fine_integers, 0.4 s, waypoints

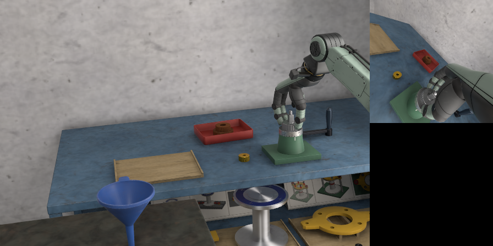R 514 171 107, 1 0 -100, 93 36 1, 45, tips 20 21 149, 31 85 150, 8 86 150, -14 52 67. Camera -846 583 584, 95 -7 -32, -10 -99 -6
51416,17132,10715,17666,25889,91,4486,1968,2135,14865,3123,8457,14985,841,8605,15036,-1423,5151,6718

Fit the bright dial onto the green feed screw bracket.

52548,15966,13937,17899,25263,822,5547,1965,1869,14864,3113,9184,14985,842,9323,15037,-1422,5050,7318
